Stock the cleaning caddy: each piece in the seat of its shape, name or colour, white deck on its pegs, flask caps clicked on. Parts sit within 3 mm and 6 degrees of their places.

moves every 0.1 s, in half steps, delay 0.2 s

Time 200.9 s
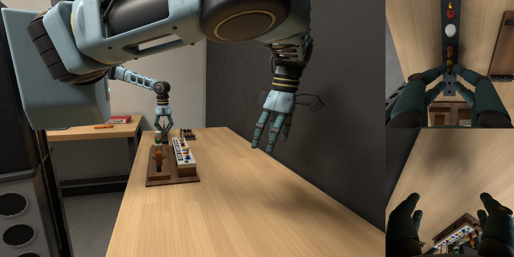C514 R554542369490599508436500423110t519437631i519563631m481563631r481437631e513478303 L463567491500600500598500517005t519511631i519489632m481487631r481513631e391488506

L500500500t500501500i500500499m500506500r500494500
Lm500506500r500494500
Lm500505500r500495500
Lt500497498i500505498m500503498r500497498
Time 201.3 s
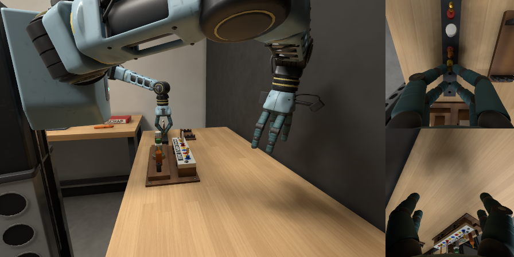C514 R553542369490599508436500423110t519437631i519563631m481563631r481437631e513478303 L463567492500600500598500517006t519512631i519489631m481492631r481508631e391488506

L498498498t500493497i500510496m500507496r500493496
L498496498t500495498i500507497m500504497r500496497
L498492498i500507498m500504498r500496498
L498482498m500504498r500496498
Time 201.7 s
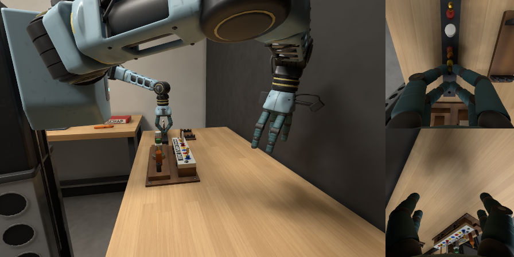C514 R553542369490599508436500423110t519437631i519563631m481563631r481437631e513478303 L463567491500600500598500517003t519510631i519491631m481494631r481506631e391488506

L498470498m500505498r500495498
L498450500i500507497
L500428498i500508497
L501398494
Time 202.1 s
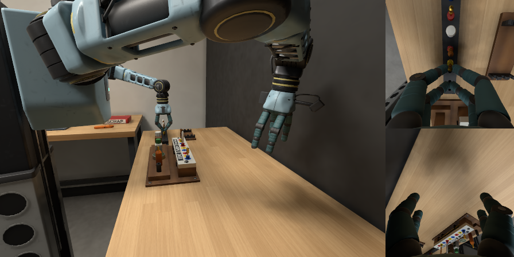C514 R553542369490599508436500423110t519437631i519563631m481563631r481437631e513478303 L463562492500600500599500517003t519511631i519491631m481494630r481506630e390487506

L503378483500504502500t500494498i500509496m500507497r500493497
L515384448500510502500i500510495m500508496r500492496e527464501
L526408410500516502500t500493497i500511495m500509496r500491496e557452502
L538444375500520502500t500492497i500513494m500510495r500490495e587446500
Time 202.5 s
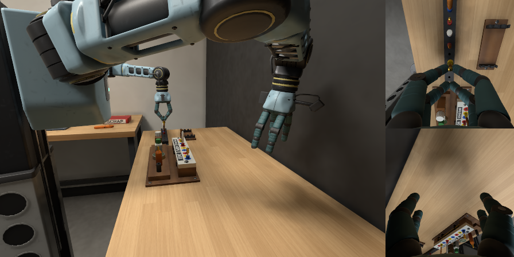C514 R553542369490599508436500423110t519437631i519563631m481563631r481437631e513478303 L464544489500600500599500515003t519510631i519491631m481494630r481506630e389484505

L544472355498522500500m500511495r500489495e607450494
L547490345498524500500e627450483
L546498343498524500500e635452471
L546500343498524500500e641458458
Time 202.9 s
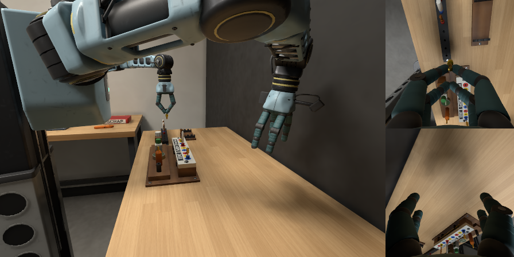C514 R554542369490599508436500423110t519437631i519563631m481563631r481437631e513478304 L472537464500600501600500501002t519510631i519492631m481494630r481506630e405476505

L546502341498524498500e642466443
L546502341498524498500e639472429
L544502341496526499500e635480414
L546500343496526499500
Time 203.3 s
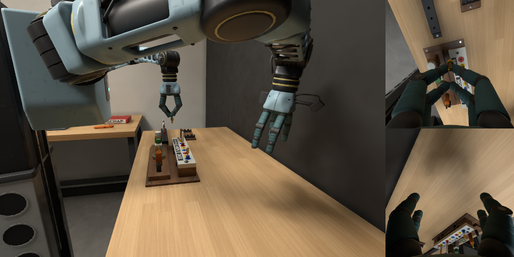C514 R554542369490599508436500423110t519437631i519563631m481563631r481437631e513478303 L480537441499600501599501489002t519510631i519492631m481494630r481506630e429469496

L546502343498524498500
L546506343498524498500
L543518348498524498500
L534548374498520498500
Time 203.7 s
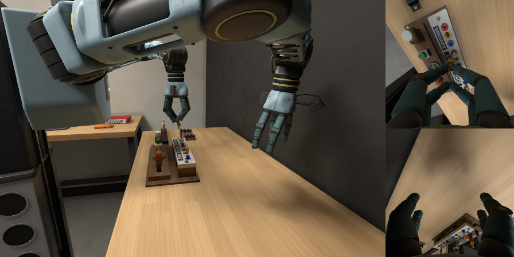C514 R554542368490599508436500423110t519437631i519563631m481563631r481437631e513478303 L488537415499600501597501475002t519510631i519492631m481494630r481506630e450467479

L524578408498514498500
L511582449
L504568477
L499540494
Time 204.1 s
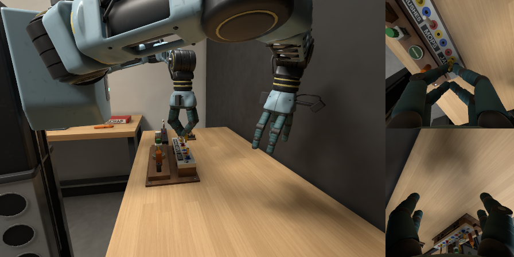C514 R554542368490599509436500423110t519437631i519563631m481563631r481437631e513478303 L494547398499600501594502466002t519510631i519492631m481494630r481506630e461473464

L498520498
hold
hold
hold
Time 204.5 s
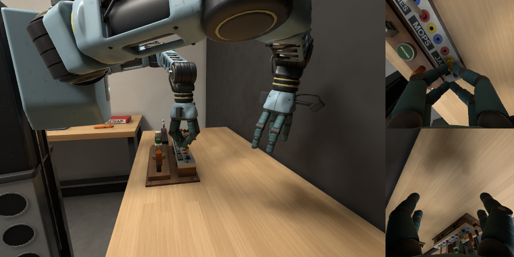C514 R554542368490599509436500423110t519437631i519563631m481563631r481437631e513478303 L494553397500600501594501466002t519510631i519492631m481494630r481506630e462475463

hold
hold
hold
L497498505
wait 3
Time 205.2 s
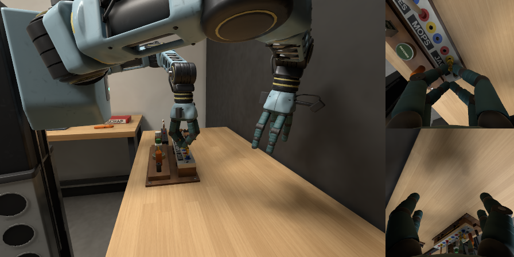C514 R554542368490599509436500423110t519437631i519563631m481563631r481437631e513478303 L494553397500600500594500466002t519510631i519492631m481494630r481506630e462475463

L498500500
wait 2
L496504499
L496508499
L496510499
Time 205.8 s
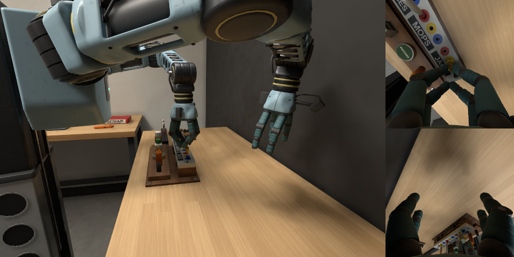C514 R554542368490599509436500423110t519437631i519563631m481563631r481437631e513478303 L494553397500600500594500466002t519510631i519492631m481494630r481506630e462475463

L496510499
L496510501
L496508501
hold
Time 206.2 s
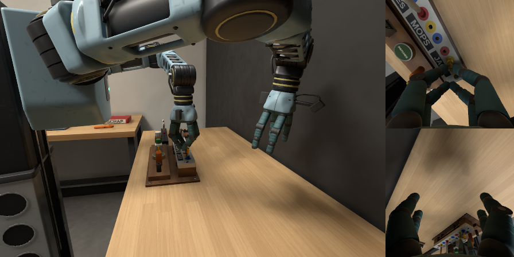C514 R554542368490599509436500423110t519437631i519563631m481563631r481437631e513478303 L494555397500600500594500466002t519510631i519492631m481494630r481506630e463476463

hold
hold
L498508500t500494497i500510495m500508496r500492496
L498516500t500498500i500503499m500503499r500497499
L498516500t500501500i500499500m500499500r500501500
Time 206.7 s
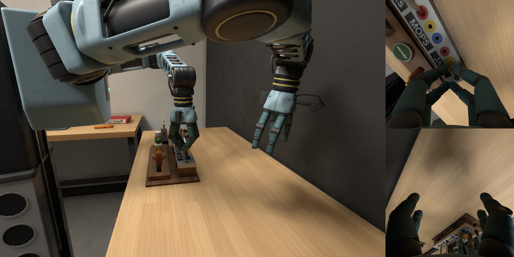C514 R554542368490599509436500423110t519437631i519563631m481563631r481437631e513478303 L493555397500600500594500466002t519510631i519492631m481494630r481506630e463477462

Lt500503500i500497500m500497500r500503500
L498488502t500505500i500495500m500495500r500505500
L497466505t500512499i500488499m500488500r500512500
L493438516t500508500i500490500m500488501r500512501e483462519
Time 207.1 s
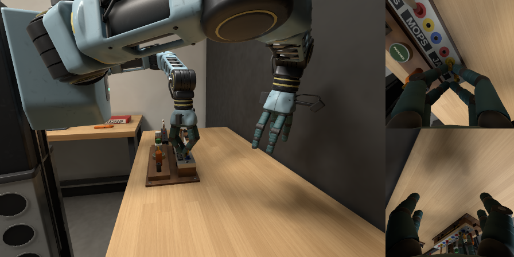C514 R554542368490599509436500423110t519437631i519563631m481563631r481437631e513478303 L494558397500600500594500466007t519512631i519489631m481492630r481508630e463478462

L486420533498496500500i500493500
L475430574500490500500
L464450612500484500500
L455476643500480500500
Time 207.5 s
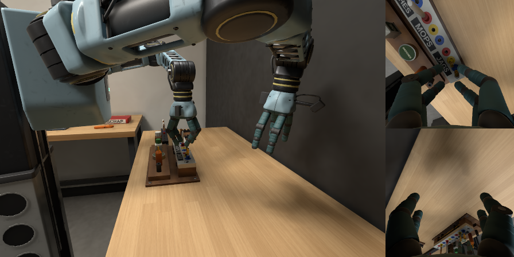C514 R554542368489599509436500423110t519437631i519563631m481563631r481437631e513478303 L493548400500600500594500467025t519521631i519480631m481481631r481519631e459471468

L451490653500478502500m500499500r500501500
L450498656500476502500
L450500656500476502500
L449500654500476502500
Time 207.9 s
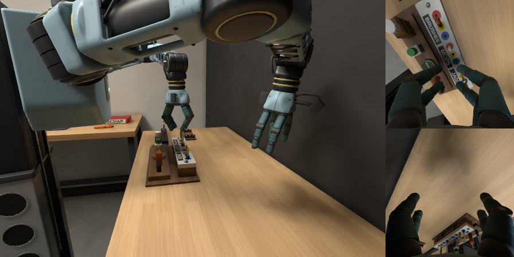C514 R554542369489599509436500423110t519437631i519563631m481563631r481437631e512478303 L485543426501600499598499479025t519521631i519479631m481479631r481521631e443469488

L450500656500478502500e363520574
L448502656502478502500e362524558
L450502656502478502500
L449502654502476502500
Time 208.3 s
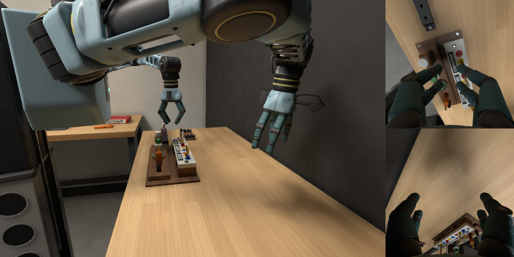C514 R554542368489599509436500423110t519437631i519563631m481563631r481437631e512478303 L478543449501600499600499491025t519521631i519479631m481479631r481521631e419473502

L450500656502476502500
L450502656502476502500
L449510652502478502500
L455536632502480502500
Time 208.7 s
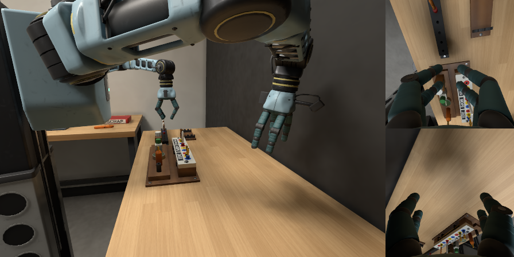C514 R553542369490599509436500423110t519437631i519563631m481563631r481437631e512478303 L469543478501600498600499506025t519521631i519479631m481479631r481521631e397480506

L463560607502484502500
L476568568
L487560537
L492538514
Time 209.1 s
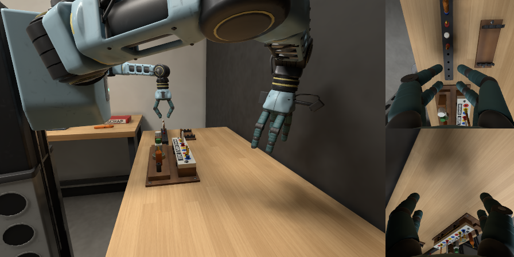C514 R553542369490599509436500423110t519437631i519563631m481563631r481437631e513478303 L463549496501600498599500515025t519521631i519479631m481479631r481521631e386486505

hold
hold
L498502498
hold
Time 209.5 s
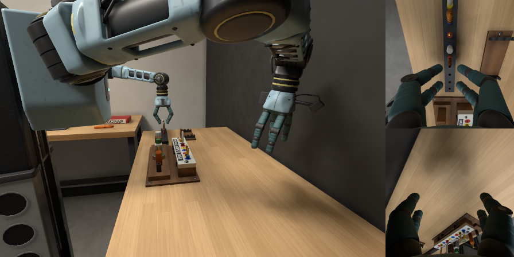C514 R554542369490599508436500423110t519437631i519563631m481563631r481437631e513478303 L461556499500600499599500516025t519521631i519479631m481479631r481521631e386487505

hold
L500510498500498500500t500495500i500504500m500506500r500494500
L500522498
L498532498t500495500i500504500
